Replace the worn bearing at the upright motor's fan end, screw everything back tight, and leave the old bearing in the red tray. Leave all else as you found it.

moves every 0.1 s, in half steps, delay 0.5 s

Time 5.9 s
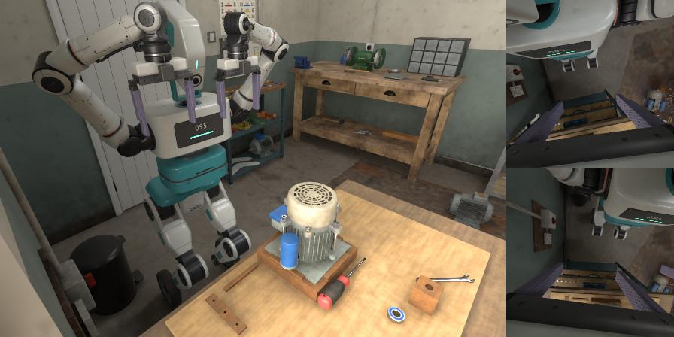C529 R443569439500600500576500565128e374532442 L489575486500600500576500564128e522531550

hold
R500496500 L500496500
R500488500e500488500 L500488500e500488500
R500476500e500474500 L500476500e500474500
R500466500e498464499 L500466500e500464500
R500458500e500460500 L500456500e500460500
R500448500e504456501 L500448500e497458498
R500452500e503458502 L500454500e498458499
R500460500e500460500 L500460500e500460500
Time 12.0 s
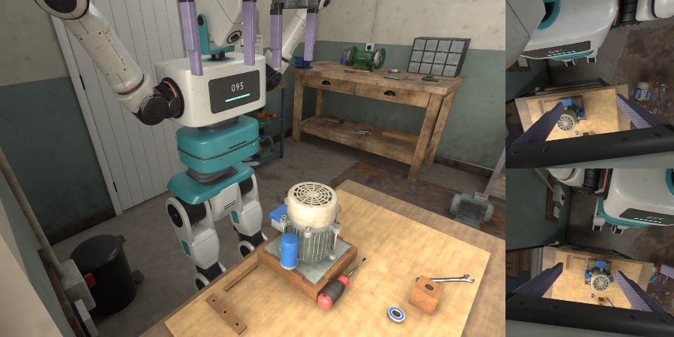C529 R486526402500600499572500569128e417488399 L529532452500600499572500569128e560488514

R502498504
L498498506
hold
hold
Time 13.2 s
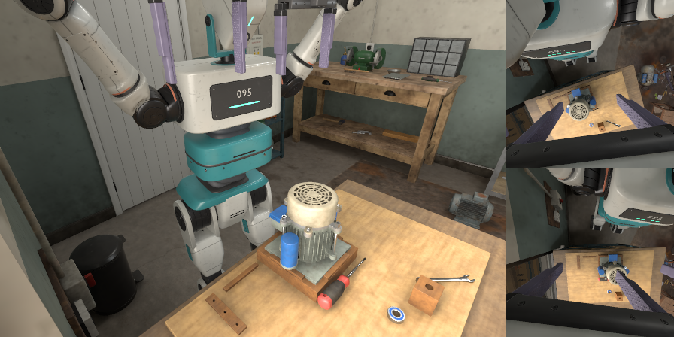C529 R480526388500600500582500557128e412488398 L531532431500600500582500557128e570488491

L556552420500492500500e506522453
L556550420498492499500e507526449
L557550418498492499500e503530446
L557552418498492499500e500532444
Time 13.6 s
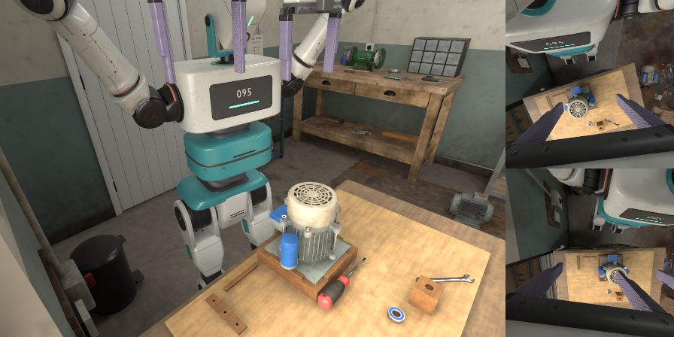C529 R480526388500600500582500557128e412488398 L536537424500600500581500559128e572491485

L556552417498492499500e497536442
L555550419498492499500e494540439
L553550425498492499500e489542439
L547548433498492499500e487542445
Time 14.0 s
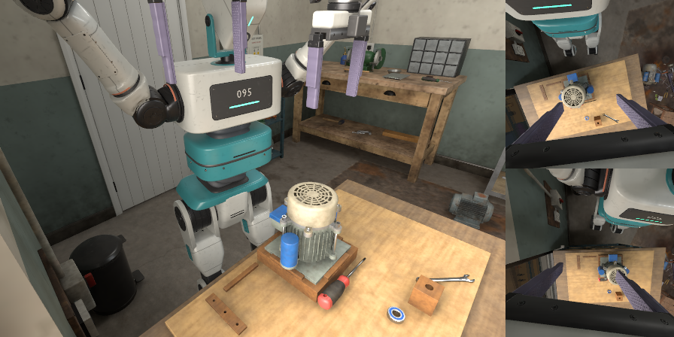C529 R480526388500600500582500557128e412488398 L548548406500600501577500564128e573497473

L530546457e496530468
L513540482
L503524495
hold
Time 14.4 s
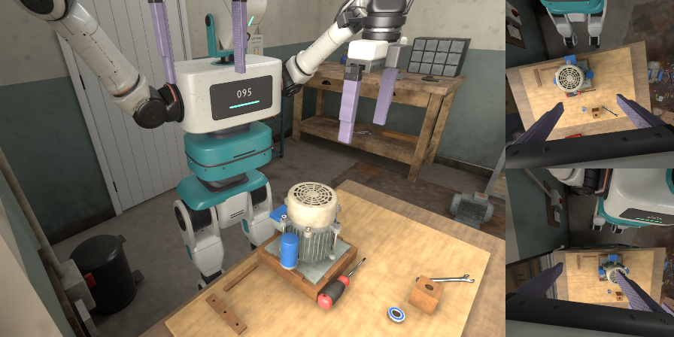C529 R480526388500600500582500557128e412488398 L561559388500600501573500569128e571506459

hold
hold
hold
L500522500489534509460
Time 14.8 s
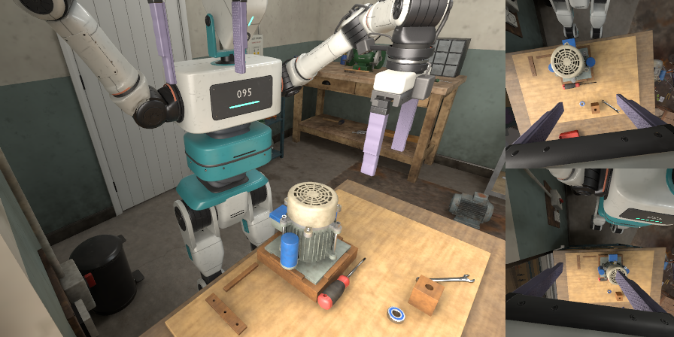C529 R480526388500600500582500557128e412488398 L566569381500600501571500571128e571511455

L500544500479570517460
L502552504473584518460e574540547
L500552503470586515500e569546548
L497554500465586512460e566558549
L499558502460584508460e562566551
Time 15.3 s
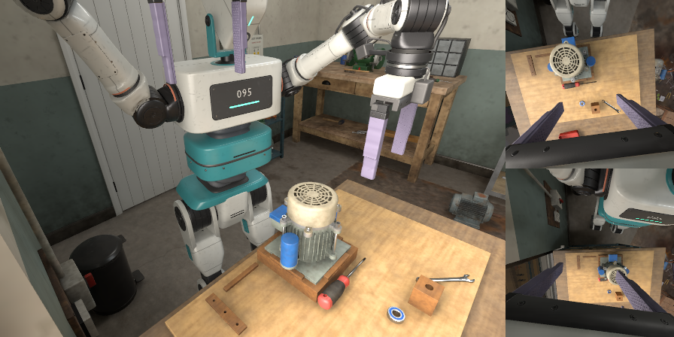C529 R480526388500600500582500557128e412488398 L566570380499600499573501568128e575512457

L500566503455582505460e556574552
L502576501453580501460e547580548
L502594501457568499460e537586538
L502610501465550498460e525582530
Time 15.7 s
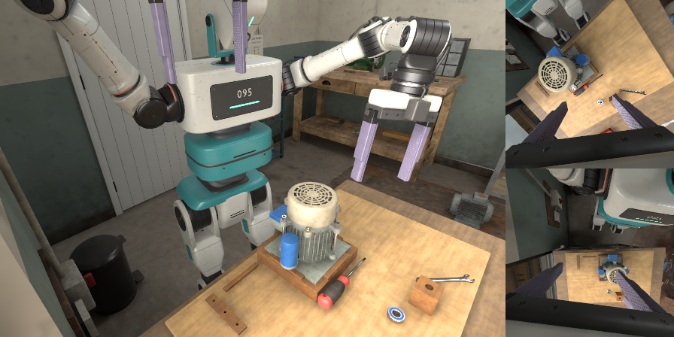C529 R480526388500600500582500557128e412488398 L566581381481597484598521508089e591523468

L499618502480528498469e513570516
L500618500491510499500e504558498
L500602500
L500578500
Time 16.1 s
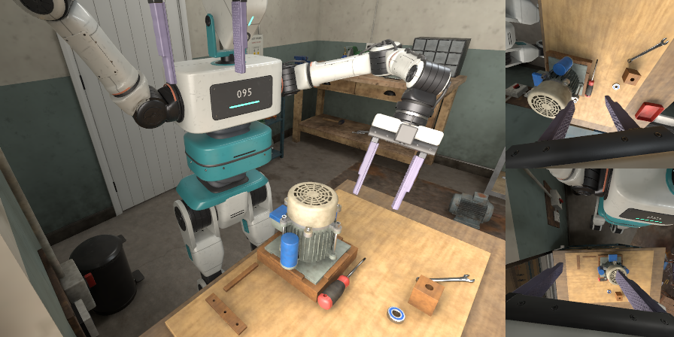C529 R480526388500600500582500557128e412488398 L566597381463588469582515444052e601540477

L502544501
hold
hold
hold
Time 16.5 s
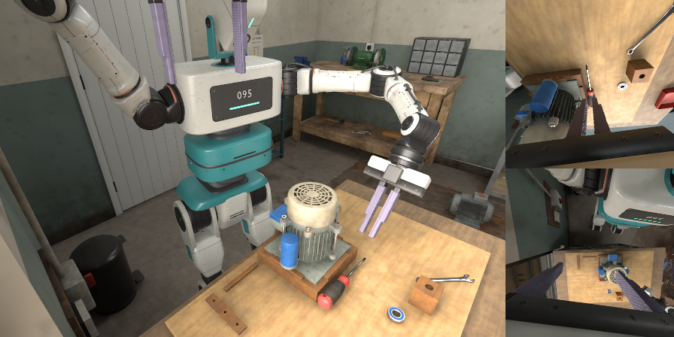C529 R480526388500600500582500557128e412488398 L566623381458584465570506429013e603554478

hold
L500516500
L499532502
L497538500
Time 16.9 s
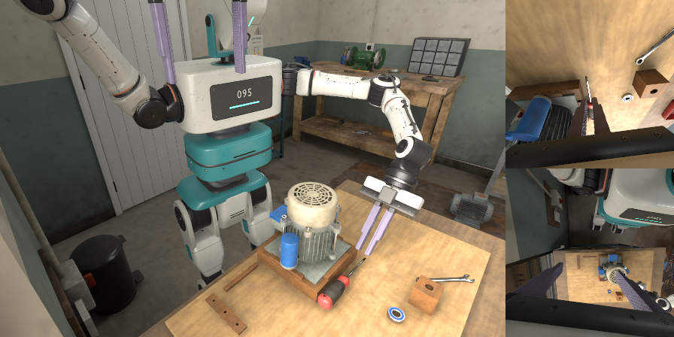C529 R480526388500600500582500557128e412489398 L566631382458584465570505429013e603557478

L500538500
L500532500
L500524500
L500520500e498502496
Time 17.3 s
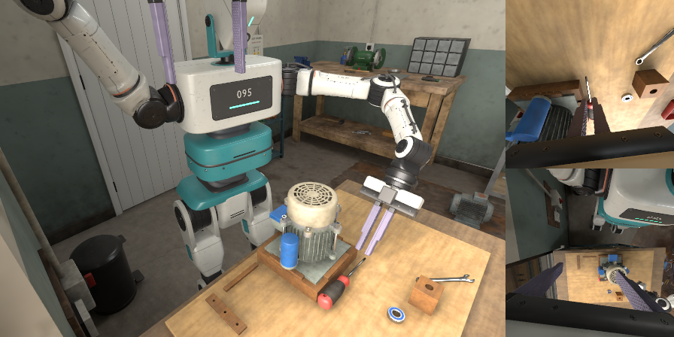C529 R480526388500600500582500557128e412489398 L566633382458584465570505429013e602559478

L500518500
L500510500
hold
hold
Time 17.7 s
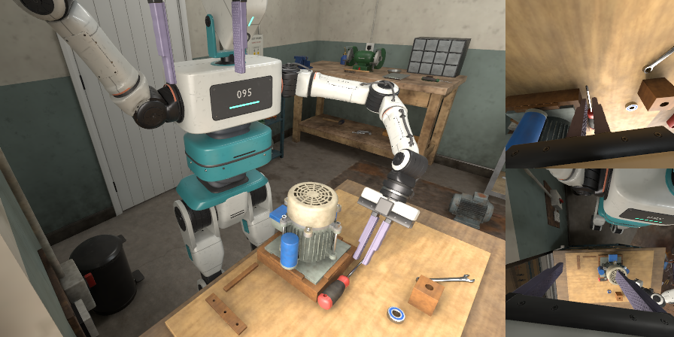C529 R480526388500600500582500557128e412489398 L566641382458584465570505429013e602563477

L500500500500500500487
hold
hold
hold
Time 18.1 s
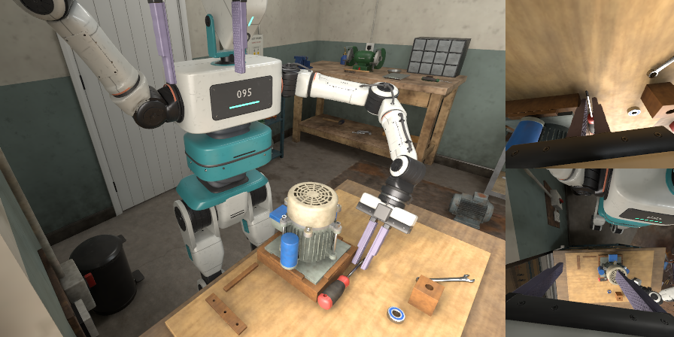C529 R480526388500600500582500557128e412488398 L566644382458584465570505429013e601563476

hold
hold
L501480498
R503502500501506498460 L504460498
R516508494510536492460e500514476 L504446498
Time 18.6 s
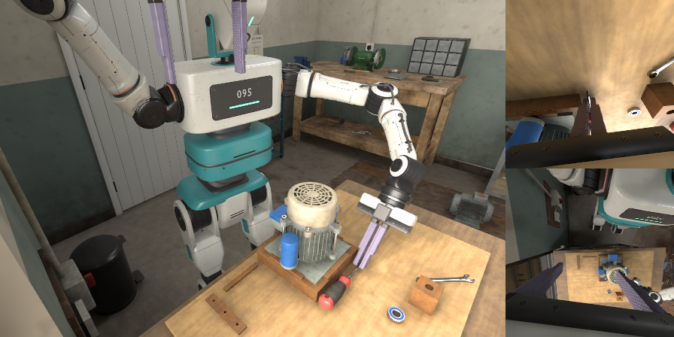C529 R480526388500600500582500557128e412489398 L566644382458584465570505429005e601563476

R530514489519570487460e496526461 L501438498
R535518485524584487500e494530459 L501418496
R536518486528586488460e491528467 L501398498
R538516488531586490460e492528470 L500386500
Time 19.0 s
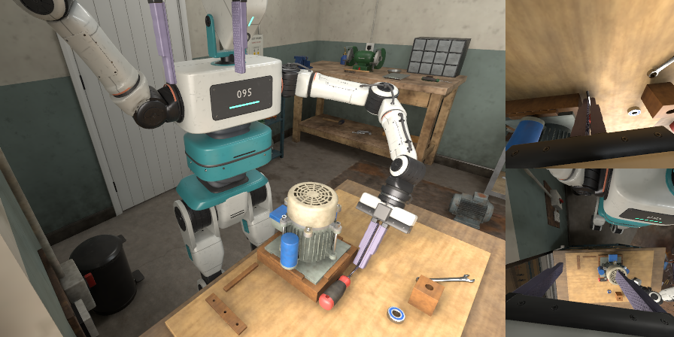C529 R481526388500600500582500557128e412489398 L566641381458584465570505429005e602561477

R538516488533584494477e491524474 L500386500
R538518488538584498500e491526474 L501388498
R536516486542582500500e490526476 L498388499
R536516486545580502500e493528475 L493388503498500503500
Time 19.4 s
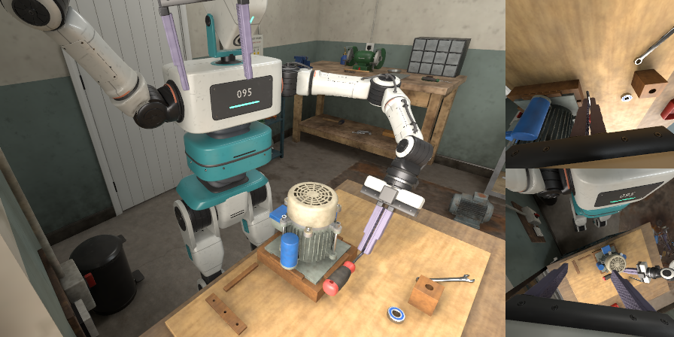C529 R487529385512599512599487507083e411494389 L567625381458584465570505429005e603552479

R536514486547578506500e492524480 L485390511491500509500
R536514486550576508500e495520482 L463402528480502518500
R538514488554574511500e495526479 L445418544472504527500
R536514486556570515500 L433440553465504532500
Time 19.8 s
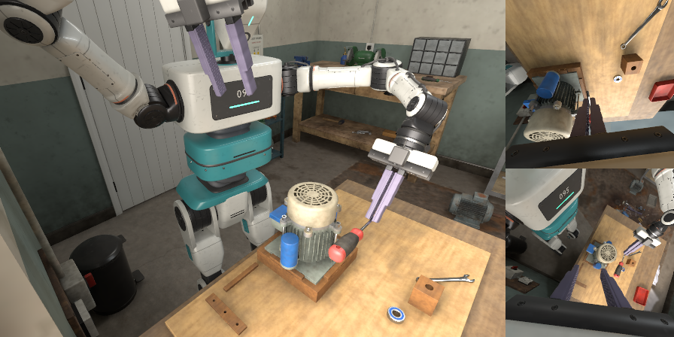C529 R495533383528593526582492443052e410500384 L567600381458584465570505429005e602542480

R536512484559566517500 L430460554461506534500
R536514484562564519500e501524481 L438472550465504532500
R536514486564562520500e501528478 L451480542473502525500
R535512485566558522500 L471490524485502514500
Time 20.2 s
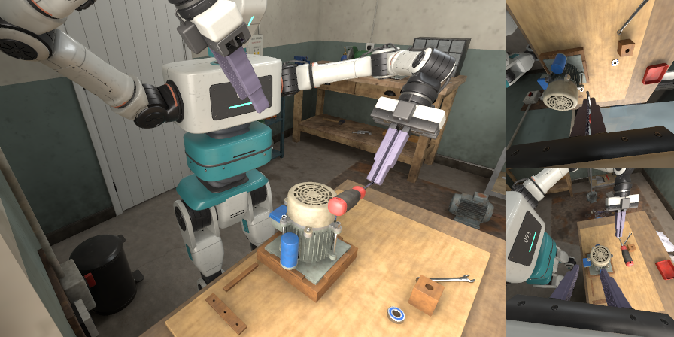C529 R504536379542582538535524409052e409505379 L561577385451576457569504428005e605539491

R532512486563550522500e504530481
R520508489538530515500e501526484
Re499510494
R499498502500502500500
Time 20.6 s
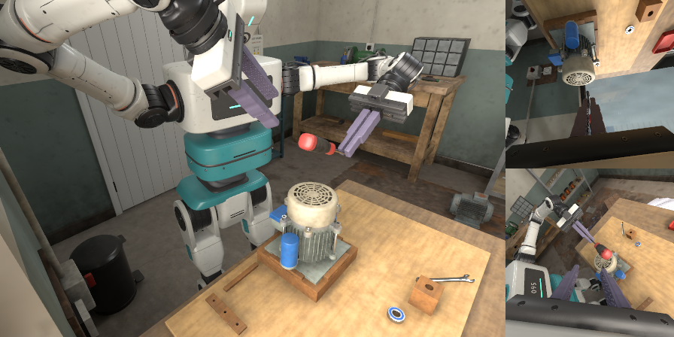C529 R512540376554568549485565426052e409510375 L547568397435549441567501426005e607549510

hold
L500500500
hold
R503502502
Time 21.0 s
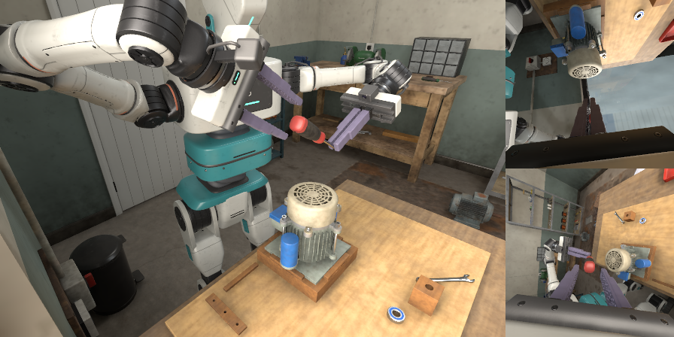C529 R517542373561557555458583463052e410515372 L545567398433544440567500425005e607550511

R514512512
R526524523
R531530529
R534532531
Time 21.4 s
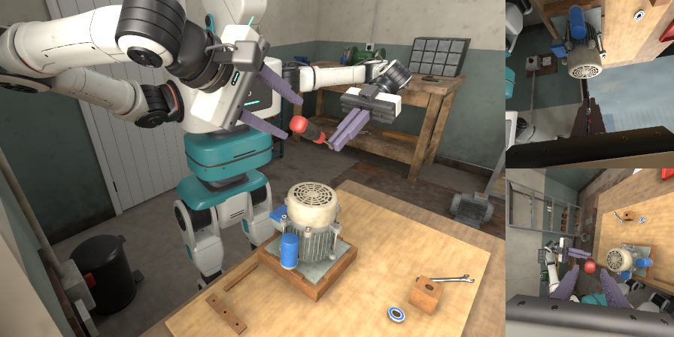C529 R517542374562557555458582463052e410515372 L545567399433544440567500425005e607550511

R530528526501500498500
R524522522
R521520519
R517516517
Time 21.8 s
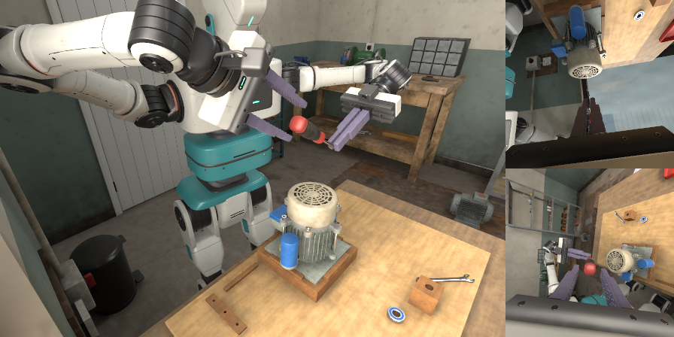C529 R521545377562557555458582462052e412515371 L545567399433544440567500425005e607550511

R510510510
hold
R500500500
R500500500500500500460
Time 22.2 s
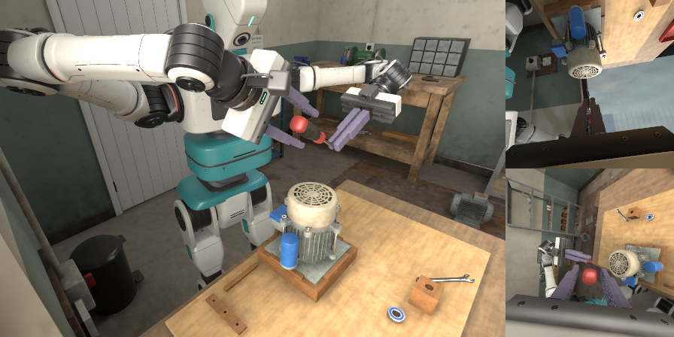C529 R527551383562556555458583463052e415516370 L545567399433544440567500425005e607550511

R500500500500500500460
R500500500500500500460
hold
hold
